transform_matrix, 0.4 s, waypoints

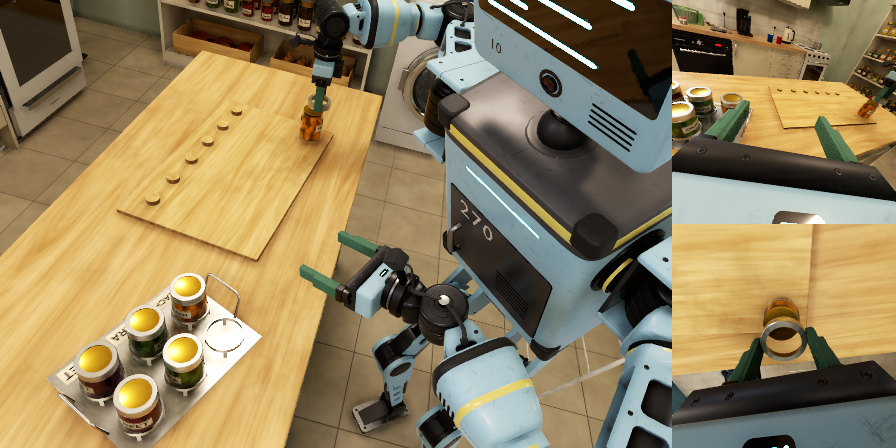R 138 -611 130, 0 1 -100, -58 -82 0, 59. L 406 -83 200, 42 -89 -17, -91 -42 0, 92. Base. Camera 724 336 786, -44 -57 -70, -87 47 16
right matrix: 0.816 -0.578 -0.003 0.138 -0.578 -0.816 0.007 -0.611 -0.007 -0.004 -1.000 0.130; gripper: 0.059
left matrix: 0.072 -0.906 0.417 0.406 -0.151 -0.424 -0.893 -0.083 0.986 0.001 -0.168 0.200; gripper: 0.092
base: 0.000 0.000 0.000

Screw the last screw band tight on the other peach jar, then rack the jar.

right matrix: 0.821 -0.571 -0.004 0.147 -0.571 -0.821 0.007 -0.617 -0.007 -0.004 -1.000 0.123; gripper: 0.049
